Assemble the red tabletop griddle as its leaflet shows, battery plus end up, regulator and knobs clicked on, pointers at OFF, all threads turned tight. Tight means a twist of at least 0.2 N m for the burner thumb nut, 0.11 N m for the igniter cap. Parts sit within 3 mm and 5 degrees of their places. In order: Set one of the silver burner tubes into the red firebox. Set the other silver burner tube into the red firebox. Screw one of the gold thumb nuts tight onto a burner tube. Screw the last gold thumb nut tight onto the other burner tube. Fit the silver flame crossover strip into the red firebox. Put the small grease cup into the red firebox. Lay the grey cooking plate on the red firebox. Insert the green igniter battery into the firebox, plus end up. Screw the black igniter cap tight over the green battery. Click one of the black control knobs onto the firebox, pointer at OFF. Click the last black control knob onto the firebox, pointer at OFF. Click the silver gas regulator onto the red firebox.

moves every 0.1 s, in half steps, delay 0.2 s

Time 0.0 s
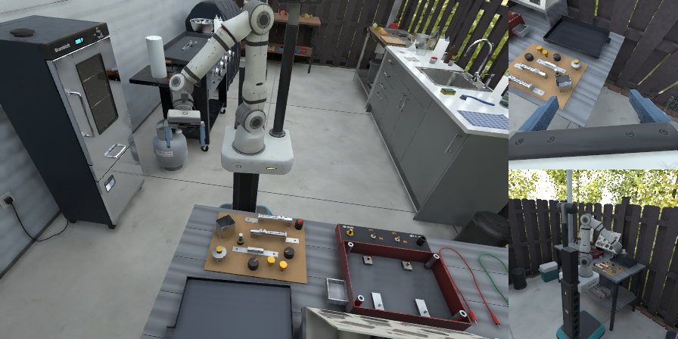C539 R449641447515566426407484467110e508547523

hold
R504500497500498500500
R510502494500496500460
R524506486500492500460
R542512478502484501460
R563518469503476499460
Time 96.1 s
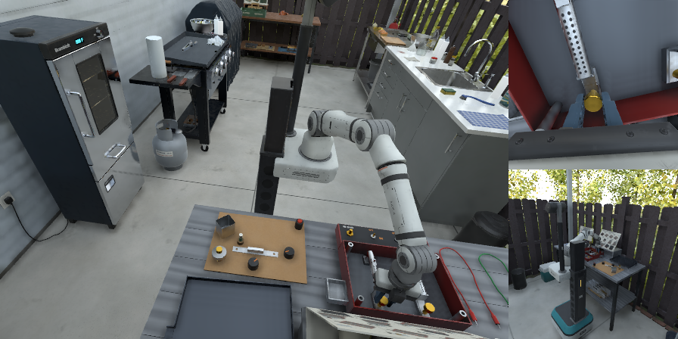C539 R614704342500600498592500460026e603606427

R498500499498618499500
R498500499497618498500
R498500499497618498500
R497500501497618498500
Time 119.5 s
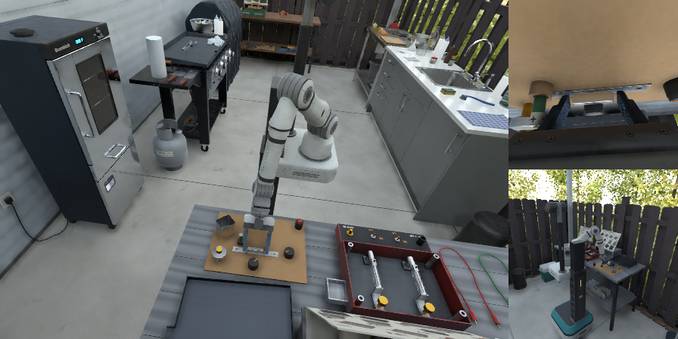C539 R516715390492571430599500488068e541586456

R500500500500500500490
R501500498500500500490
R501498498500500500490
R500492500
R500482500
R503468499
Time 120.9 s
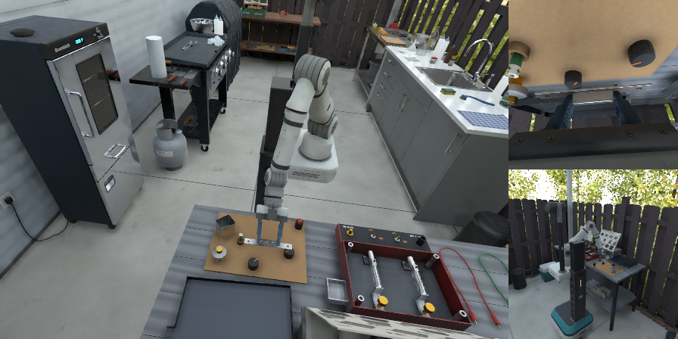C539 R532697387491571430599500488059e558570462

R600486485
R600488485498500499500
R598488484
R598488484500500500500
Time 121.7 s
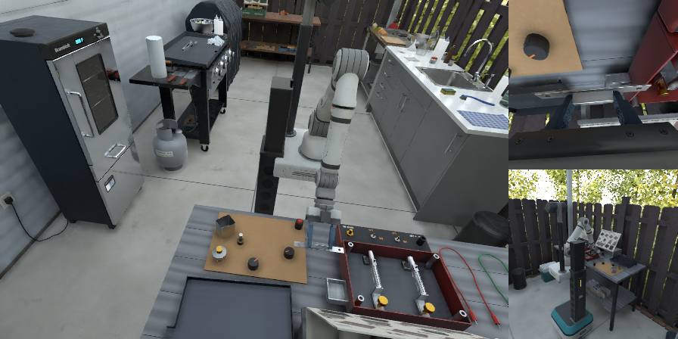C539 R573692381491571430599500487059e583566460

R598488484
R599488482
R599488482498500499500
R599492482
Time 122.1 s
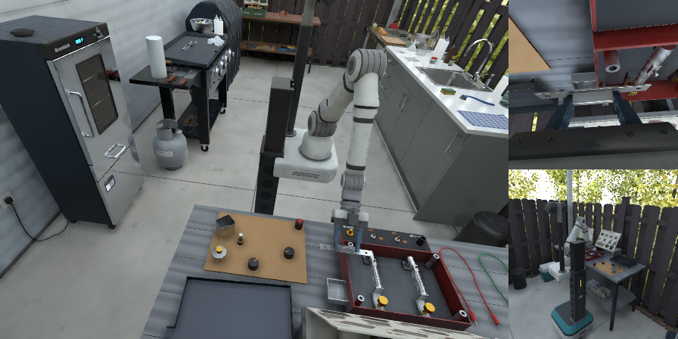C539 R594689377491571430599499487059e595565461

R598496484
R598502484500500500500
R593508486
R578516488
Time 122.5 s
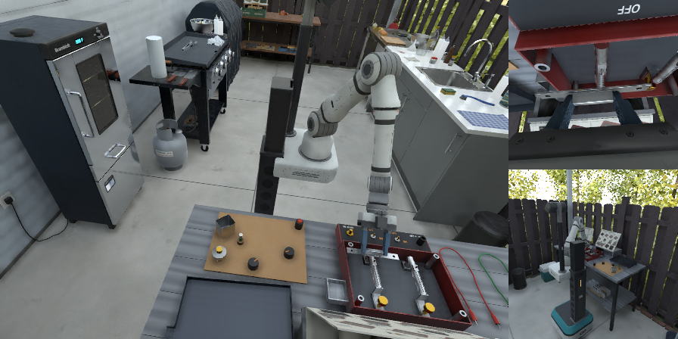C539 R616688374491570429599499487059e607567461

R559518492
R536516497
R517510498
R505504498
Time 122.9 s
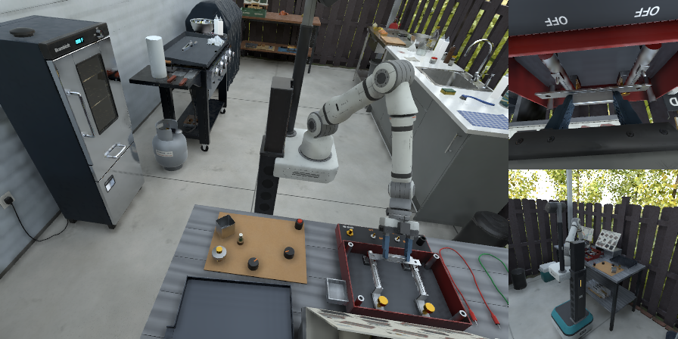C539 R635691371491570429599499487059e618572458

hold
hold
hold
R497502501
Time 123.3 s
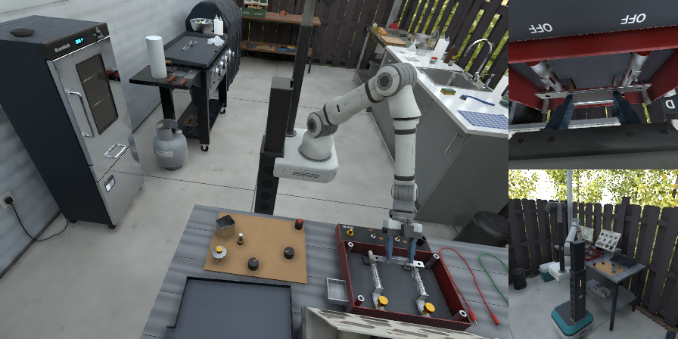C539 R636692371492570429599499487059e619573458

R497506501
R499508502
R499508502
R499506502
R500506500
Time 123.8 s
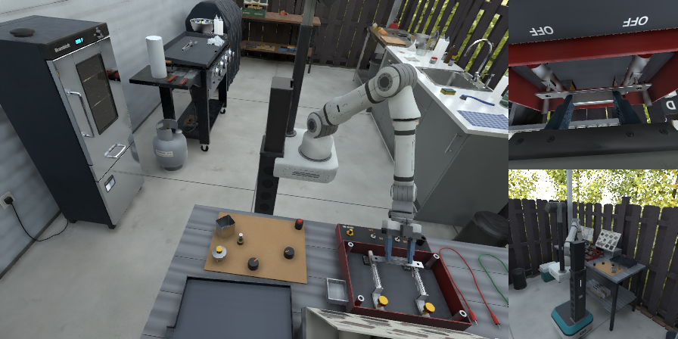C539 R636693371492570429599499487059e619573457

R500506500
R500506500
R500508500
R500508500
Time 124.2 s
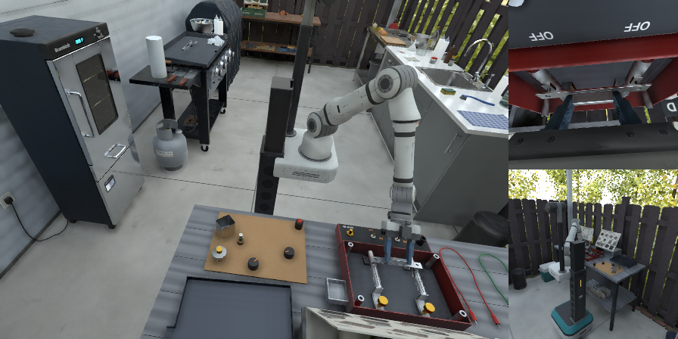C539 R636695371492570429599499487059e620574456

R500508500
R500508500
R500508500
R500508500
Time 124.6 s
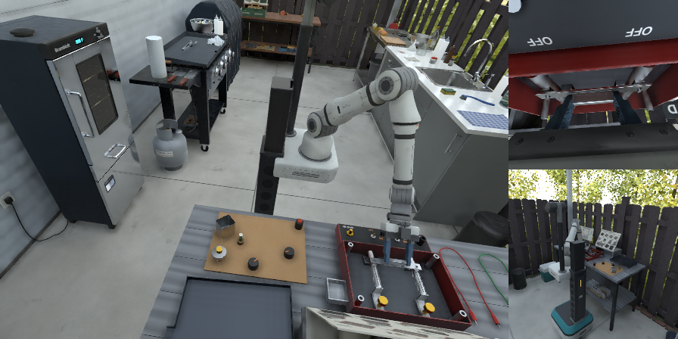C539 R636697371491570429599499487059e620576455

hold
R500500500
hold
hold
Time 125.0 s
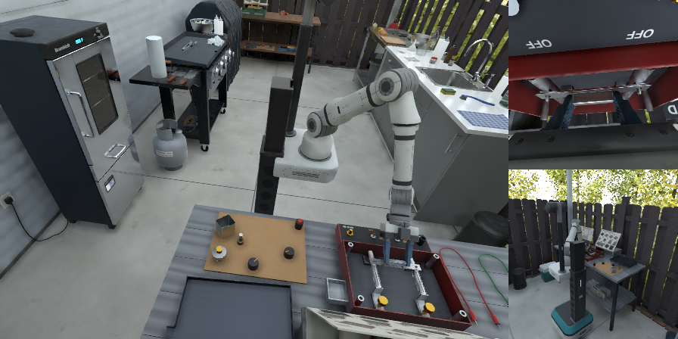C539 R636697371491570429599499487059e620576455

hold
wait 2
R500500500500502500510
R499500502501502498508
hold
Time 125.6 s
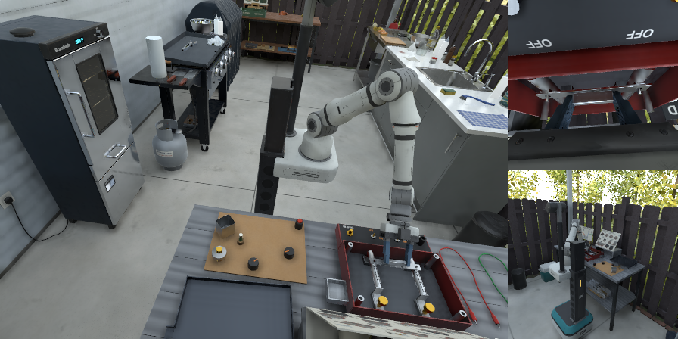C539 R636697371491570429599499487059e620576455

R500500500500500500500
hold
hold
R500496500
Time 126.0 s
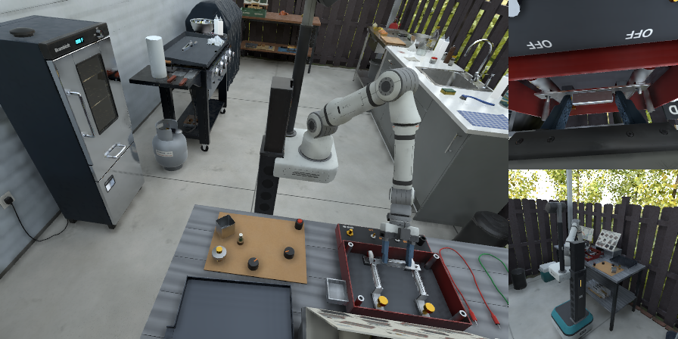C539 R636697371491570430599499486067e620576455

R500488500
R498476499
R496462500
R486452504500500500460
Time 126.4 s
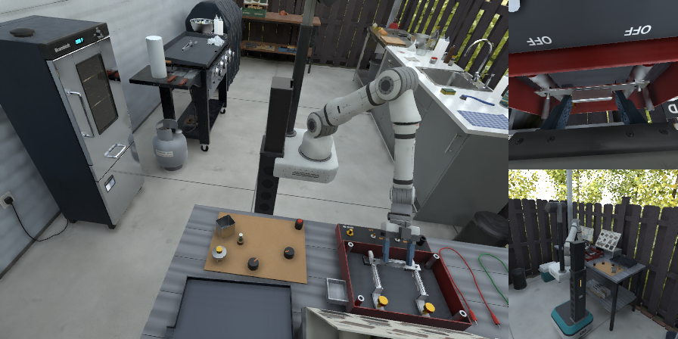C539 R636695371491570430599499486067e619574456

R470450508502502501460
R448456515501506503460
R426468523501508503460
R410480530501510503500
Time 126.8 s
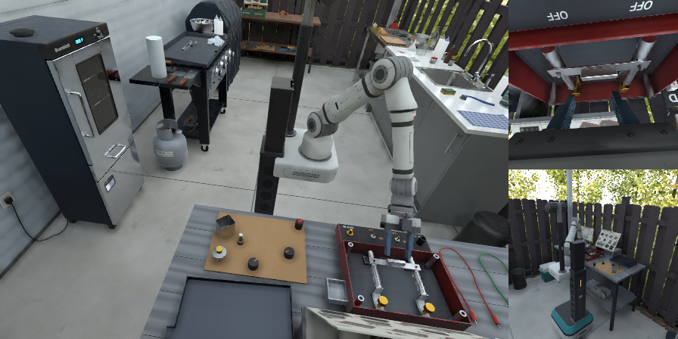C539 R629685373489571430599499484047e614567463

R402490532502512501500
R399498533503514502500
R398502535503514504500
R398506535503516504500
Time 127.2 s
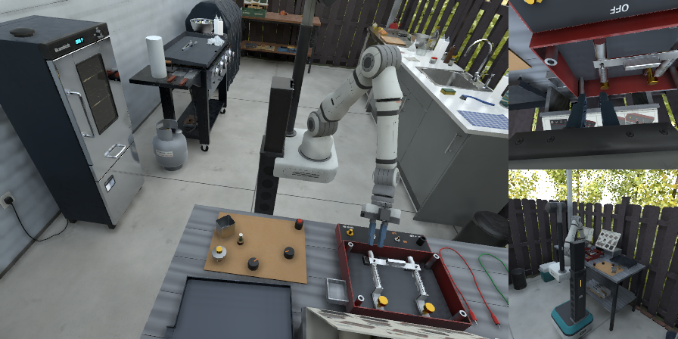C539 R608682380483571432597501476016e604562468

R396506534503516502500
R396508534503516502500
R398508535503518502500
R400508536503518502500
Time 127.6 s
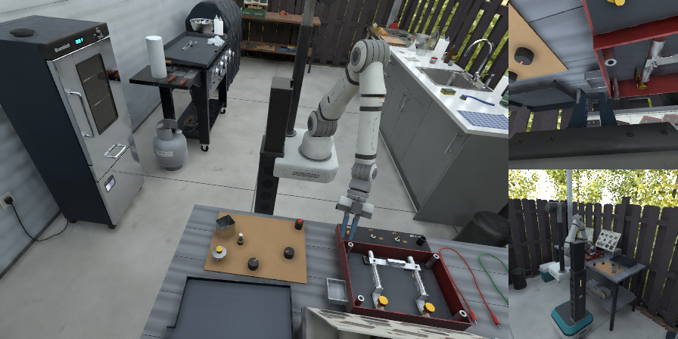C539 R585683387474573436594503465016e595560470

R398508535502520501500
R398508535502520501500
R398506535500520500500
R398506535500520500500
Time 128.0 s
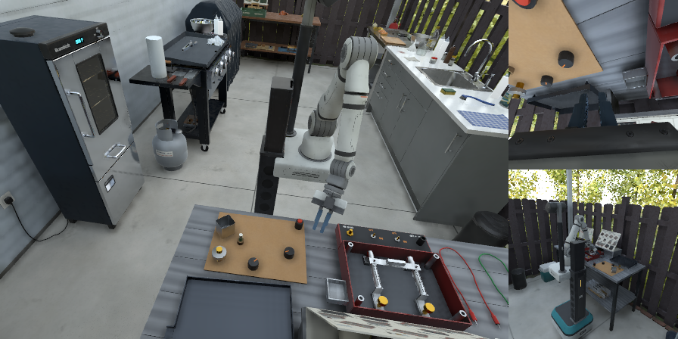C539 R563685395465573442588504453016e587559471

R398508535500520500500
R398508535500522500500
R398506535500522500500
R400506536497520501500
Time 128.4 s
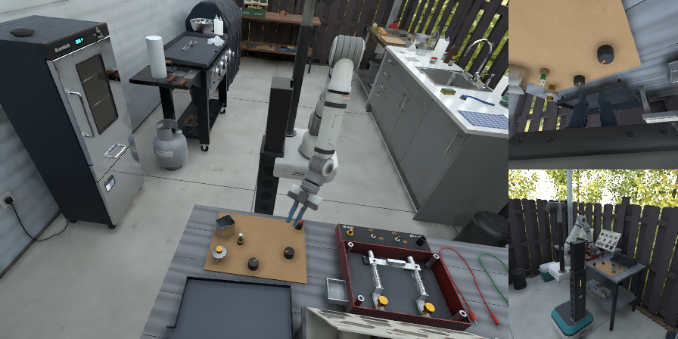C539 R543686401458574447581503442016e579559472

R400506536497520501500
R399506533497520501500
R399508533496520503500
R399512533496520503500
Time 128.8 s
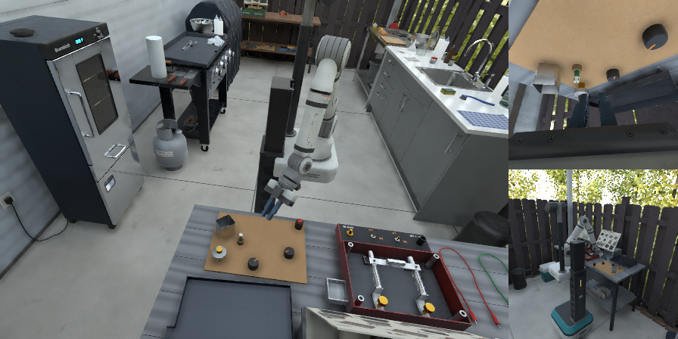C539 R521688409451573452571502430016e569561473

R398516535497518501500
R404520533497516501500
R416524531499514502500
R436522524499512502500
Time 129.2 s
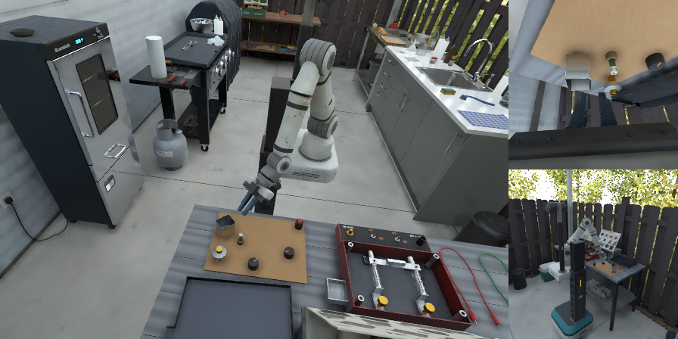C539 R499691416444572458561501421016e557564473

R457514515500508500500
R476508510500504500500
hold
hold
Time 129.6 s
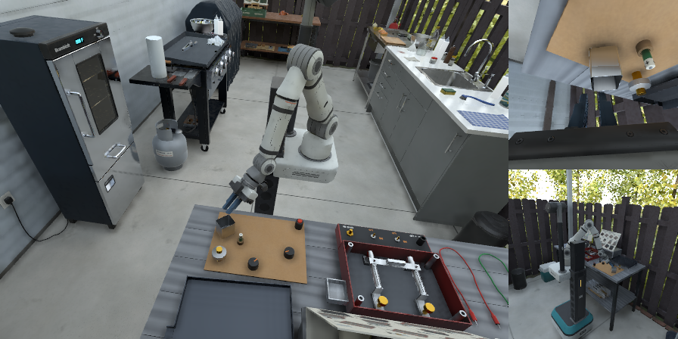C539 R486695421441571462555500416016e547569472

hold
hold
R499504497
R496510495
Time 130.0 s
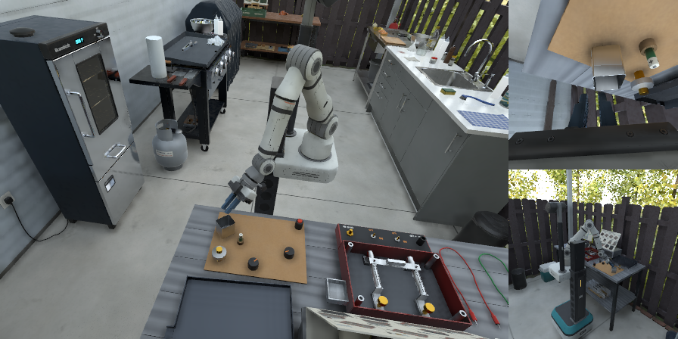C539 R486695421441571462555500416016e547569472

R491518491
R490524490
R490528490
R491530492
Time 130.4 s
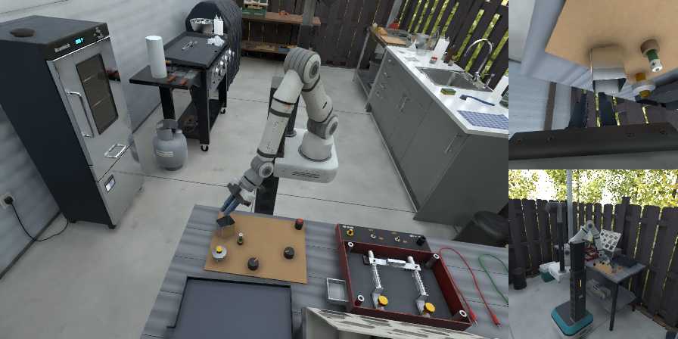C539 R484699420441571462555500416016e545572470

R490528494
R491524495
R496518495
R497512496
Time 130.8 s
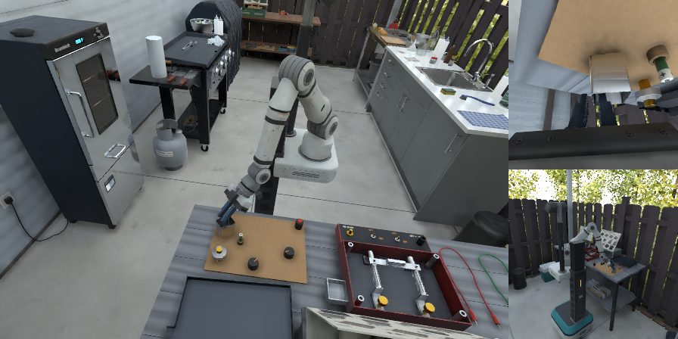C539 R482704418441571462555500416016e541576467

hold
hold
hold
R502500501500500500484
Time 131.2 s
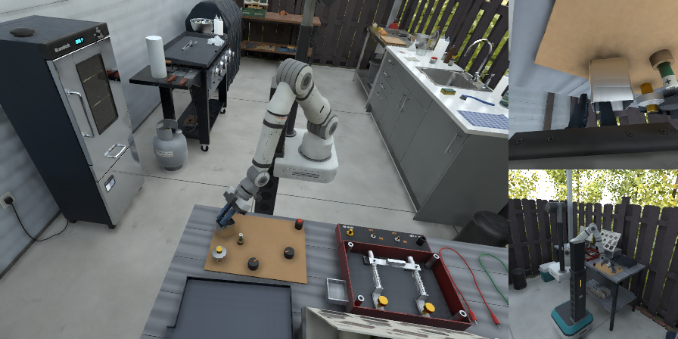C539 R481706418441571462555500416016e540578465

hold
R500500500
hold
hold
hold
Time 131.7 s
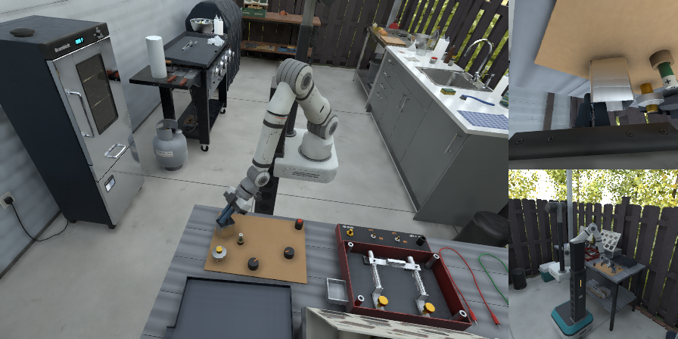C539 R481706418441571462555500416003e540578465

R500498500
R500492500
R500480500
R500464500
R501450498
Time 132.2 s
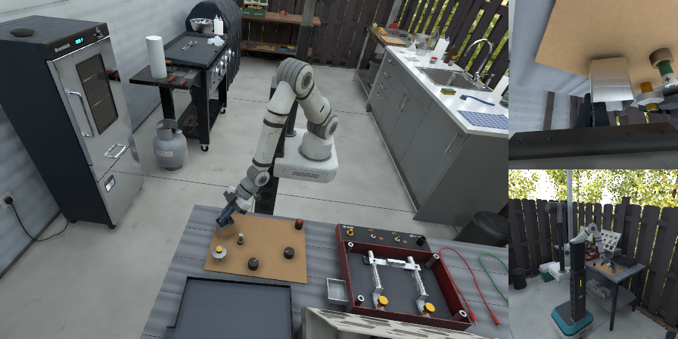C539 R481705418441571462555500416002e541577466

R513442489500498500500
R528442479500494500500
R549450466500488500500
R566462452500482500500
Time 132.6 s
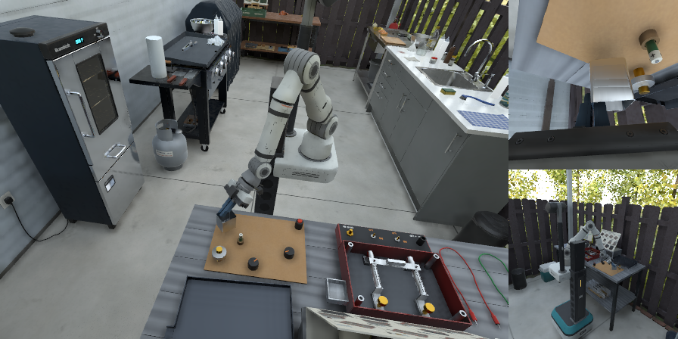C539 R483694416441571461556500417002e545571470

R576474442500478500500
R584484437500476500500
R588492437498476499500
R588496437498478499500
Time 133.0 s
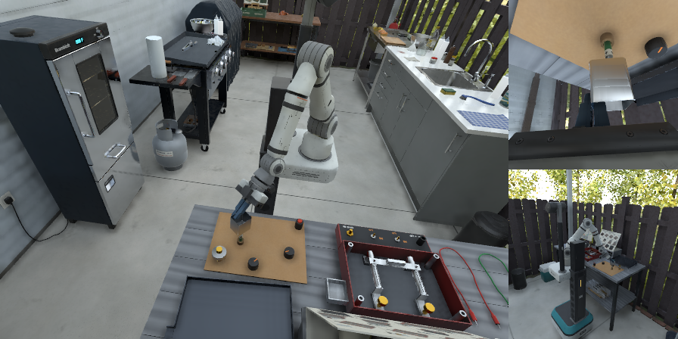C539 R500687404448571452568501427002e558565471

R588498437500478500500
R586498436500476500500
R588498437499476497500
R587498439499476497500
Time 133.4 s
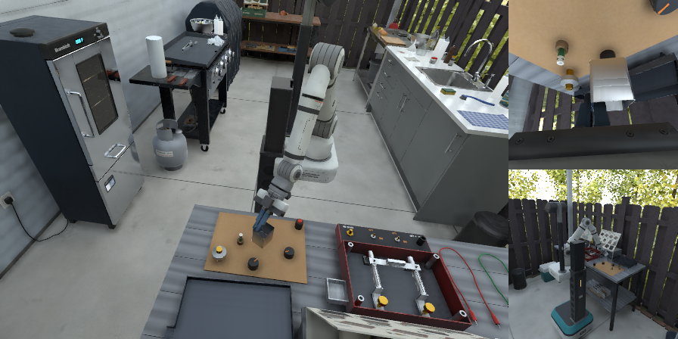C539 R520686390457571444580501440002e565565466

R588498437500476500500
R588500437500476500500
R588500437498476499500
R587498439498476499500
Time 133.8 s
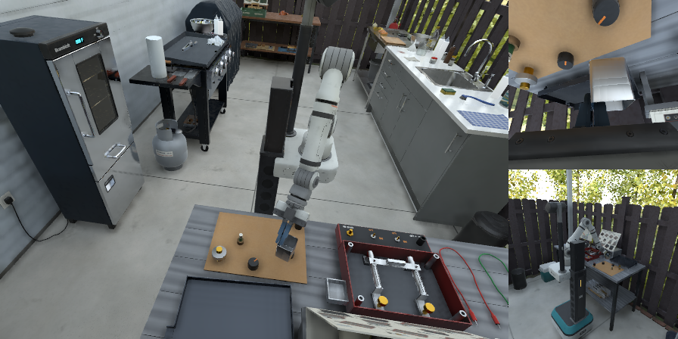C539 R539686376468571438589501455002e573566461

R589500440498476499500
R589506440500478500500
R587512439500478500500
R583518441499478497500
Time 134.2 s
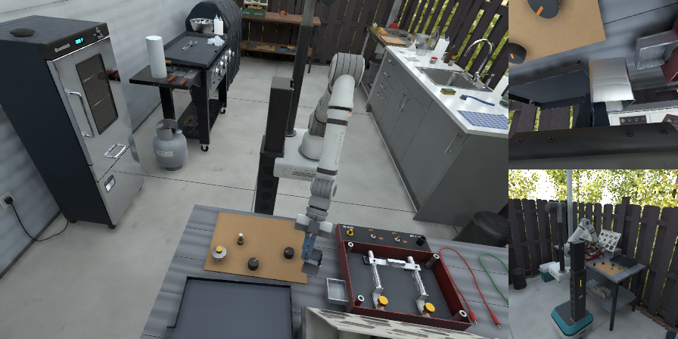C539 R558687363479571433596500471002e579570456

R570522452499480497500
R554524464500486500500
R533520477500492500500
R517512491498494499500
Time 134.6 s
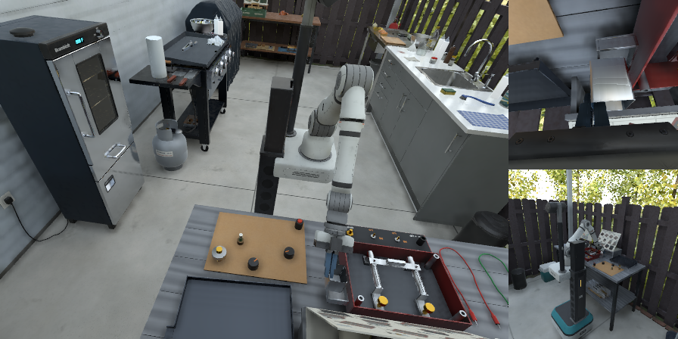C539 R573691353489571431599500483002e583574450

R505506498
R500502500500500500500
hold
hold
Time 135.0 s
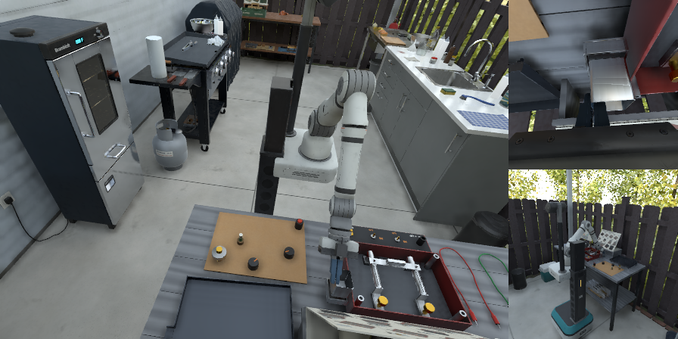C539 R576693351491571430599499486002e585577447

hold
R500502500
R500506500501500498500
R500506500
R499506502
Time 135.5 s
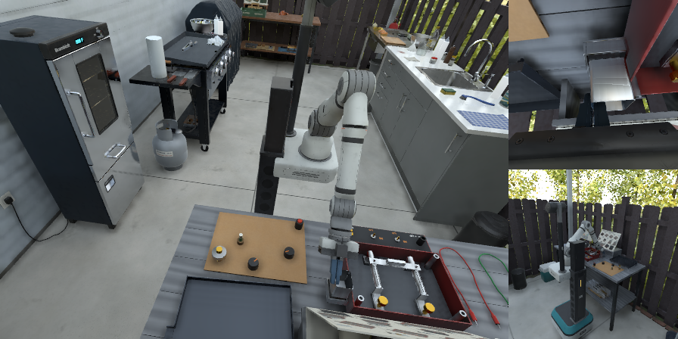C539 R576694351491571430599499486002e585577446

R500506500
R500508500
R500508500
R502510501
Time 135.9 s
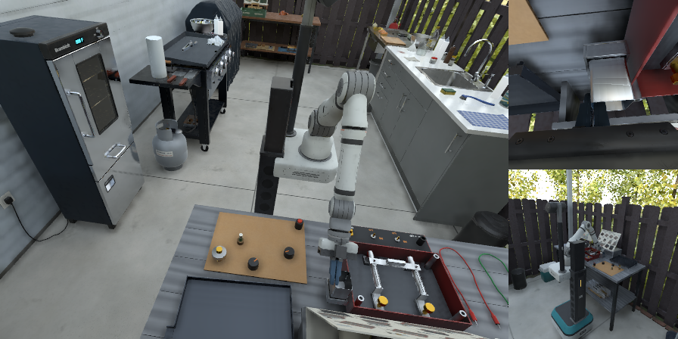C539 R576695351491571430599499486002e585578445

R502510501
R500510500
R500508500
R500510500
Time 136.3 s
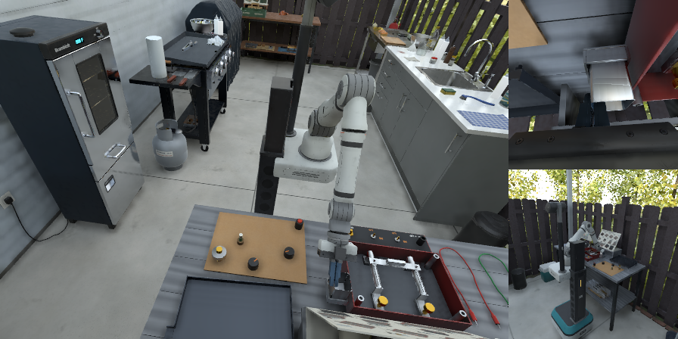C539 R576698351491571431599499486002e585580444

R500510500
R500510500
R500510500
R500508500
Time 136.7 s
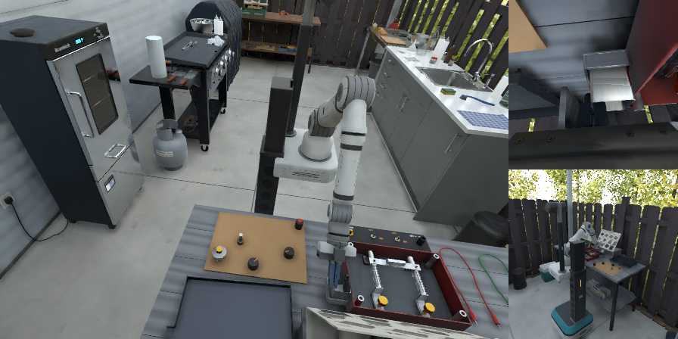C539 R576700351491571430599499486002e585581443

R500500500
hold
hold
hold
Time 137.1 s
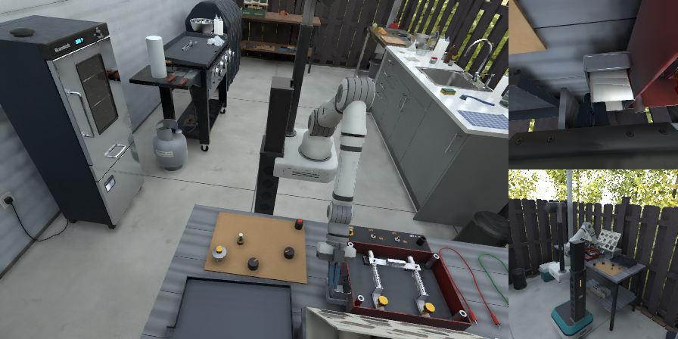C539 R576700351491571430599499486002e585581443

hold
hold
R500500500500500500511
hold
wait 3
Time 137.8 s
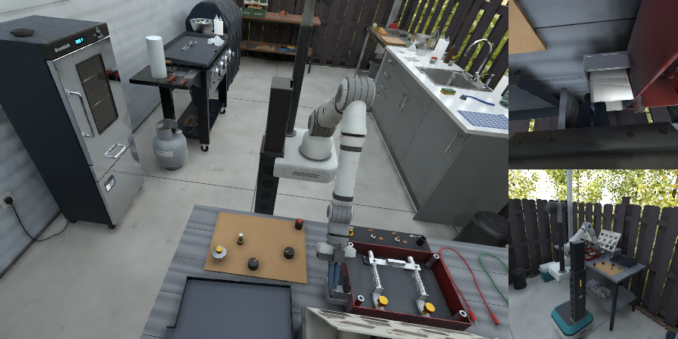C539 R576700351491571430599499486007e585581443

R500492500
R500484500
R501468503
R501454503
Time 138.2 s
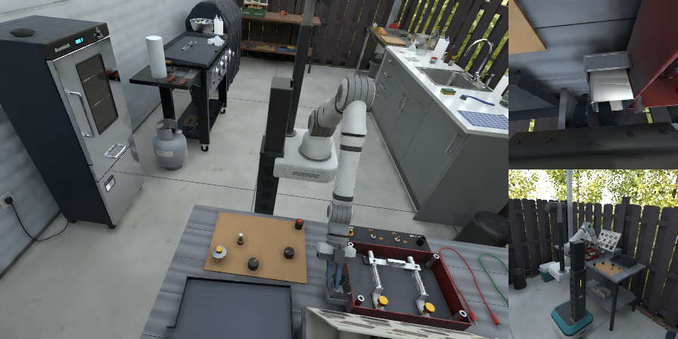C539 R576699350491571430599499486013e585580444

R500438509
R499426522502500501500
R498418536
R499416550
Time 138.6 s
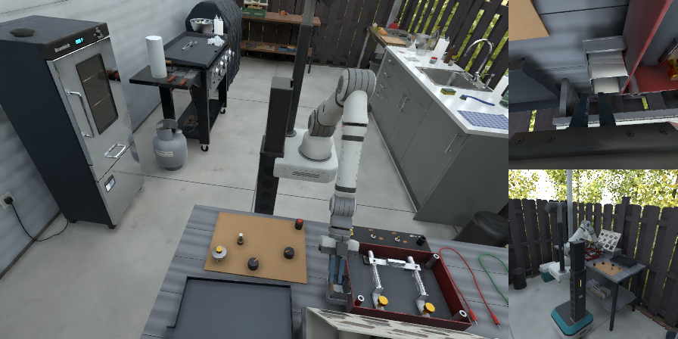C539 R576690352491571430599499486013e585575449

R498416561
R500416566
R500426566
R500438562
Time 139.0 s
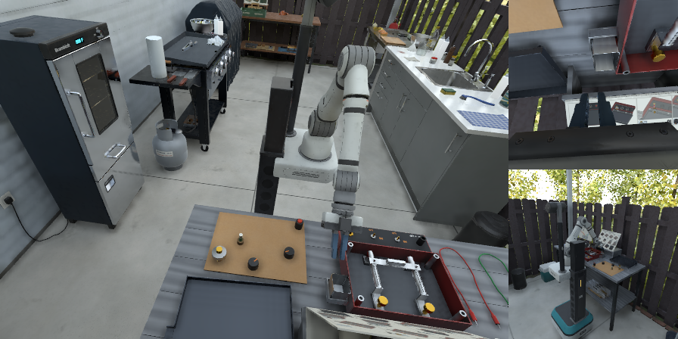C539 R576670364491571431599499487013e586559471

R499456547
R499474531
R498488515
hold
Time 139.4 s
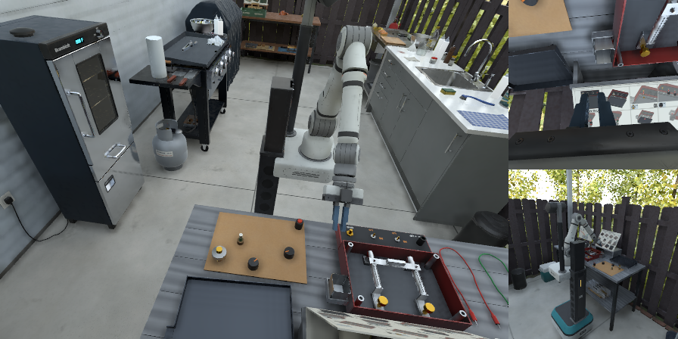C539 R576658375491571430599499487013e587553484

hold
R500502500500500500500
R500506500
R500518500e500518500
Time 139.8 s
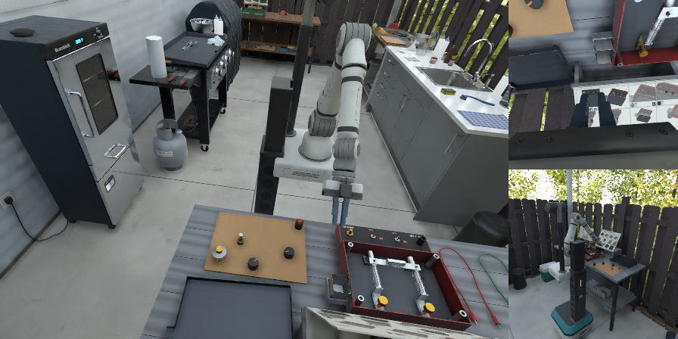C539 R576657377491571431599499487013e587552486

R500532500e501536503
R500544500e500544500
R500552500e500544491
R498550499e499542493
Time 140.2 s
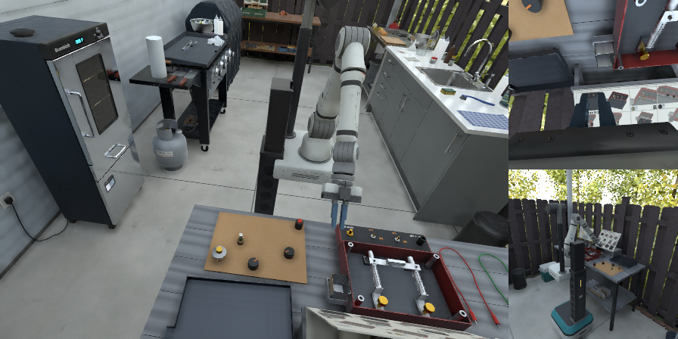C539 R576662377491571431599499487013e587559486

R500542500e501540498
R499538502e502540501
R500540500e500540500
R500540500e502540501
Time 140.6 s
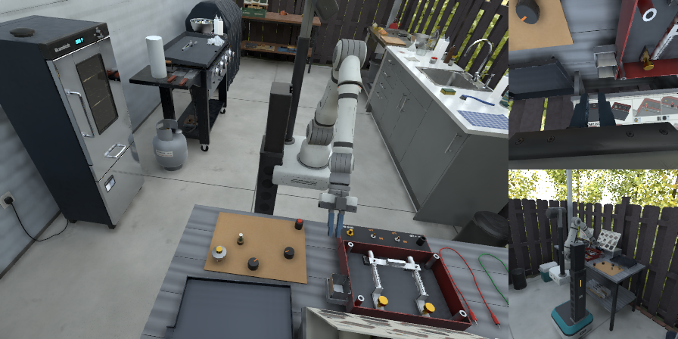C539 R576672377491571430599499487013e587568485

R500540500e502540501
R500540500e502540501
R500536500e501540503
R500526500e501536510
